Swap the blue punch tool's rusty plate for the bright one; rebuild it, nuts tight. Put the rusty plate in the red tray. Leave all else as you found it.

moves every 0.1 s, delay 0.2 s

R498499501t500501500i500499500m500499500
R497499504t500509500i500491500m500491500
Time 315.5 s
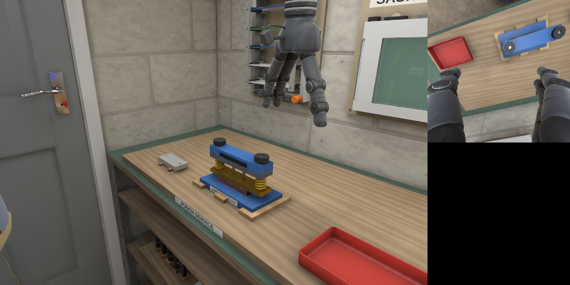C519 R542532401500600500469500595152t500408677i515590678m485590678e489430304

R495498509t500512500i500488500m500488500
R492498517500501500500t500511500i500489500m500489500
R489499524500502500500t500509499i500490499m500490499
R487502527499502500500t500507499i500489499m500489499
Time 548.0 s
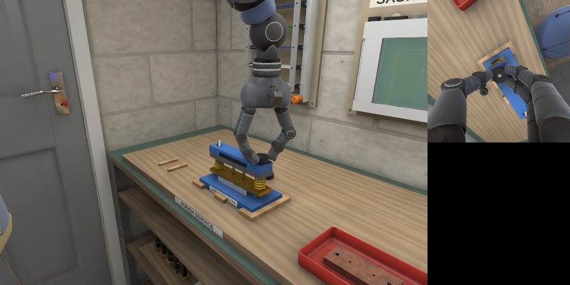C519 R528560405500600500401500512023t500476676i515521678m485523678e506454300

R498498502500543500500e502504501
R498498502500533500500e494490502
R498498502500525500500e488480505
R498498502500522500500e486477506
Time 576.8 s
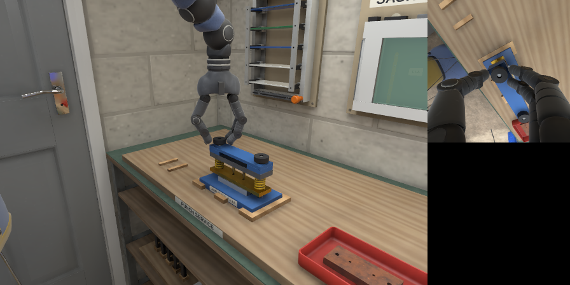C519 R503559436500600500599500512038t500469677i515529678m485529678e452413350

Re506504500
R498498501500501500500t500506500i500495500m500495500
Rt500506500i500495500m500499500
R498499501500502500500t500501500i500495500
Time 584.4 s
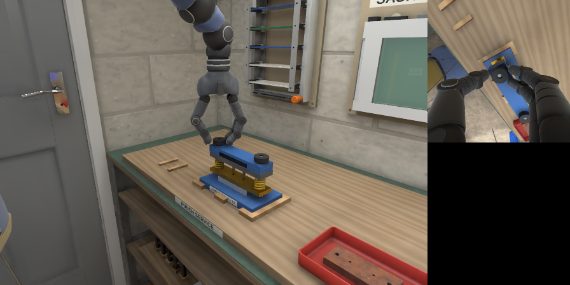C519 R503560437500600500599500511037t500469677i515529678m485529678e450412351

Rt500505500i500496500m500495500e506502499
R498498500e509503497
Rt500505500e511504495
R498499500500501500500t500505500i500496500m500495500e511505495
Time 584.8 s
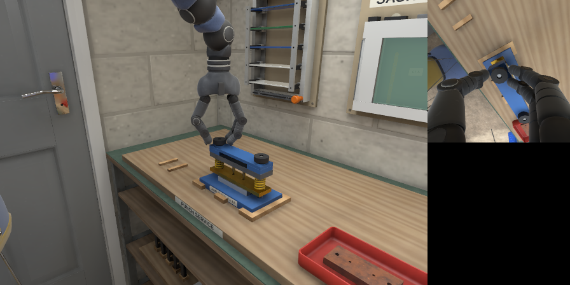C519 R503560437500600500599500511034t500471677i515527678m485527678e452412350

Rt500505500i500496501m500499500e511505496
R498499501500503500500t500501500m500501500e512506495
R499499501500507500500t500502499i500499500m500498499e518509492
R499499501500513500500t500506497i500497498m500494498e526513488
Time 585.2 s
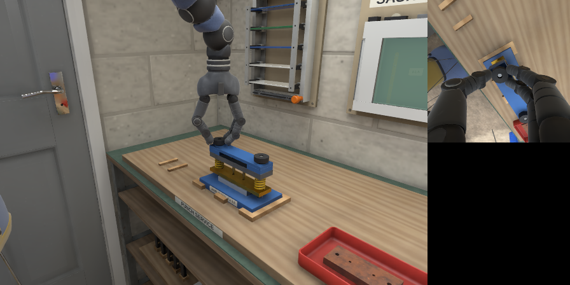C519 R503560436499600500599501510026t500475677i515524678m485525678e456414347

R499499501499524500500t500509497i500496498m500492498e539521482
R499499501499535500500e540524482
R499499501499544499500i500495498
R499499501499550499500t500509497m500493498
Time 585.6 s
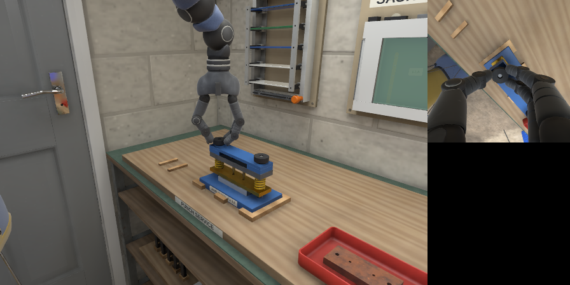C519 R503560437499600500599501483025t500476676i515523678m485524678e470421340

R499499502500552499500t500510497i500494498m500492498
R499499501500552500500t500510497
R499499501499552500500i500493498
R499499501499553500500e519517496
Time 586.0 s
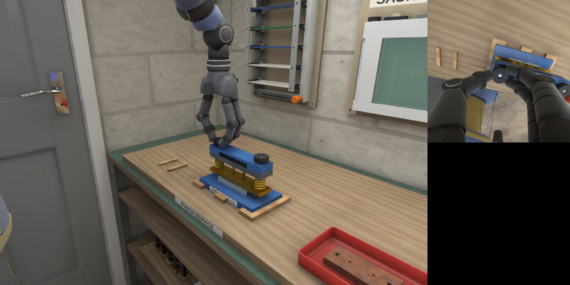C519 R503560437500600500569500428024t500477676i515523678m485524678e477426336

R499499501499553500500
R499499500499553499500
R499499500499553499500
R498499500500553500500e516519496
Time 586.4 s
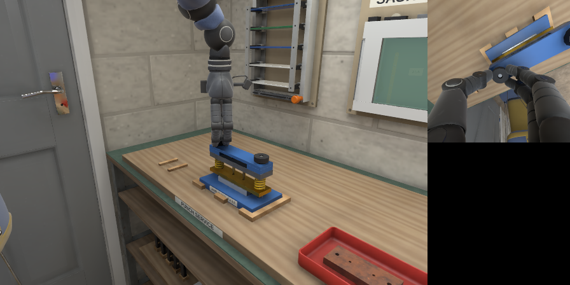C519 R504560437499600500489500401024t500477676i515523678m485524678e487435333

R498499501500551500500
R498498501499550500500e512515499
R498499501499548500500e508510501
R498499501499545500500
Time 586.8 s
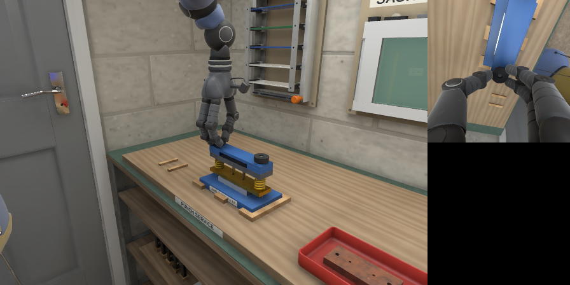C519 R504560437500600501429501429024t500477677i515522678m485524678e492441331

R497498501500545500500e509513500
R498499501500548500500
R497499501500549500500
R497499501499550500500e511516501
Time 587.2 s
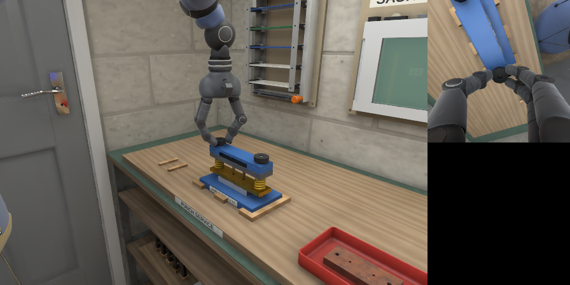C519 R504560436500600500400500491024t500477677i515522678m485523678e496445330

R497499502499550500500
R497499502499550500500
R498499502500551500500e509516500
R498499502500550500500
